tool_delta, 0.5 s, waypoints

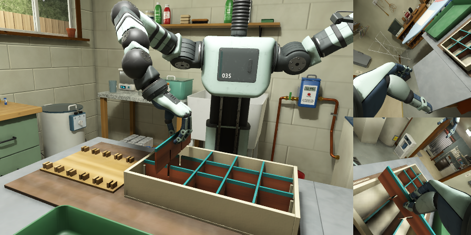R 10 200 578, 2 100 4, 97 -1 -26, 1, tips 13 31 105, 18 44 106, 4 44 105, -10 40 103. L 457 21 564, 0 100 0, 16 0 99, 81, tips 13 10 103, 18 -89 104, 3 -89 105, -11 -90 102. Base. Camera 334, 1 25 97, 100 -3 0

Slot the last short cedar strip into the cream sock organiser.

R497499512500500500499t500507498i500496498m499500500r500498499 L501500500500500500500 B500500500
